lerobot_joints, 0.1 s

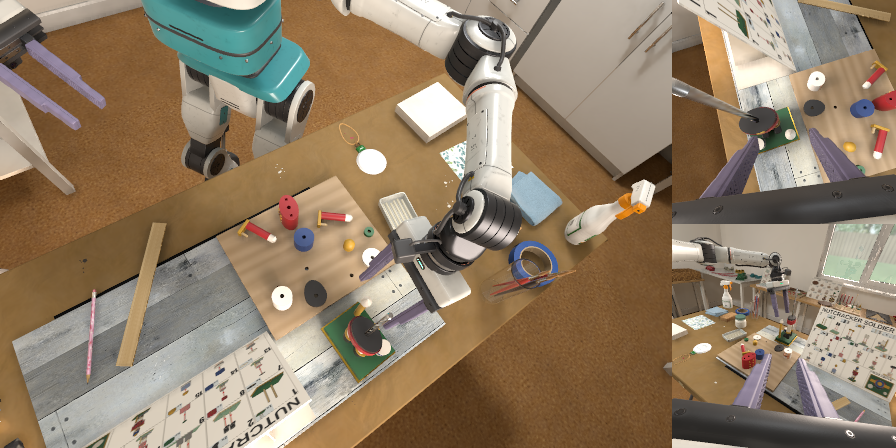R joints 122 39 -130 114 16 22 81, 427 44 337, 5 91 -40, 100 -6 -1, 40. L joints 41 87 -39 75 -78 79 -54, 438 584 191, 27 -20 -94, -63 -77 -1, 80. Torso joints 358. Base. Camera 635 518 801, -43 -9 -90, -43 90 11
{"right_j1.pos": 122.2, "right_j2.pos": 39.1, "right_j3.pos": -130.0, "right_j4.pos": 114.0, "right_j5.pos": 16.3, "right_j6.pos": 22.2, "right_j7.pos": 80.7, "right_grip.pos": 31, "left_j1.pos": 41.0, "left_j2.pos": 86.8, "left_j3.pos": -39.1, "left_j4.pos": 75.1, "left_j5.pos": -77.5, "left_j6.pos": 78.8, "left_j7.pos": -53.6, "left_grip.pos": 63, "t1.pos": 357.6, "forward.pos": 0.0, "left.pos": 0.0, "turn_left.pos": 0.0}

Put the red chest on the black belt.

{"right_j1.pos": 122.2, "right_j2.pos": 39.1, "right_j3.pos": -130.0, "right_j4.pos": 113.9, "right_j5.pos": 16.3, "right_j6.pos": 22.1, "right_j7.pos": 80.7, "right_grip.pos": 31, "left_j1.pos": 37.2, "left_j2.pos": 93.5, "left_j3.pos": -41.1, "left_j4.pos": 84.7, "left_j5.pos": -69.1, "left_j6.pos": 77.9, "left_j7.pos": -65.5, "left_grip.pos": 63, "t1.pos": 357.5, "forward.pos": -0.1, "left.pos": 0.0, "turn_left.pos": 0.0}
